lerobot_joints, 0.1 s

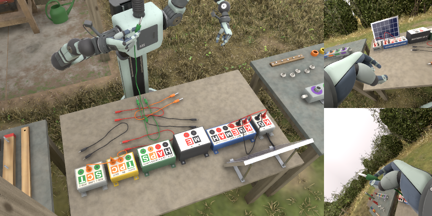R joints 126 73 101 97 21 -28 35, 461 -233 663, -1 96 29, 100 1 0, 3, tips 13 28 105, 13 52 106, 6 37 53, -8 36 47. L joints 169 20 -68 127 -56 -24 -23, 346 374 252, 6 -54 -84, -99 -12 0, 14, tips 13 -20 104, 13 -58 105, 6 -37 62, -9 -34 55. Torso joints 713. Base. Camera 1144 -575 1238, -49 32 -81, 56 83 0
{"right_j1.pos": 125.9, "right_j2.pos": 73.4, "right_j3.pos": 101.0, "right_j4.pos": 96.9, "right_j5.pos": 20.7, "right_j6.pos": -27.9, "right_j7.pos": 34.7, "right_grip.pos": 4, "right_thumb_x.pos": 13.3, "right_thumb_y.pos": 28.5, "right_thumb_z.pos": 104.8, "right_index_x.pos": 12.8, "right_index_y.pos": 51.6, "right_index_z.pos": 106.0, "right_middle_x.pos": 5.6, "right_middle_y.pos": 37.5, "right_middle_z.pos": 53.1, "right_ring_x.pos": -8.3, "right_ring_y.pos": 36.3, "right_ring_z.pos": 47.0, "left_j1.pos": 169.5, "left_j2.pos": 20.1, "left_j3.pos": -67.5, "left_j4.pos": 127.1, "left_j5.pos": -56.4, "left_j6.pos": -24.2, "left_j7.pos": -22.9, "left_grip.pos": 18, "left_thumb_x.pos": 12.7, "left_thumb_y.pos": -20.5, "left_thumb_z.pos": 104.4, "left_index_x.pos": 13.1, "left_index_y.pos": -58.3, "left_index_z.pos": 105.4, "left_middle_x.pos": 5.5, "left_middle_y.pos": -36.7, "left_middle_z.pos": 62.1, "left_ring_x.pos": -8.6, "left_ring_y.pos": -33.7, "left_ring_z.pos": 55.1, "t1.pos": 713.3, "forward.pos": 0.0, "left.pos": 0.0, "turn_left.pos": 0.0}

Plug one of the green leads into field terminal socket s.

{"right_j1.pos": 126.0, "right_j2.pos": 73.4, "right_j3.pos": 101.0, "right_j4.pos": 96.9, "right_j5.pos": 20.7, "right_j6.pos": -27.9, "right_j7.pos": 34.7, "right_grip.pos": 0, "right_thumb_x.pos": 14.0, "right_thumb_y.pos": 41.3, "right_thumb_z.pos": 100.6, "right_index_x.pos": 14.9, "right_index_y.pos": 38.0, "right_index_z.pos": 101.6, "right_middle_x.pos": 5.5, "right_middle_y.pos": 37.0, "right_middle_z.pos": 53.4, "right_ring_x.pos": -8.3, "right_ring_y.pos": 36.3, "right_ring_z.pos": 47.0, "left_j1.pos": 169.5, "left_j2.pos": 20.1, "left_j3.pos": -67.5, "left_j4.pos": 127.1, "left_j5.pos": -56.4, "left_j6.pos": -24.3, "left_j7.pos": -22.9, "left_grip.pos": 17, "left_thumb_x.pos": 12.7, "left_thumb_y.pos": -20.6, "left_thumb_z.pos": 104.4, "left_index_x.pos": 13.0, "left_index_y.pos": -58.1, "left_index_z.pos": 105.4, "left_middle_x.pos": 4.7, "left_middle_y.pos": -36.7, "left_middle_z.pos": 61.8, "left_ring_x.pos": -8.7, "left_ring_y.pos": -33.7, "left_ring_z.pos": 55.2, "t1.pos": 713.3, "forward.pos": 0.0, "left.pos": 0.2, "turn_left.pos": 0.0}
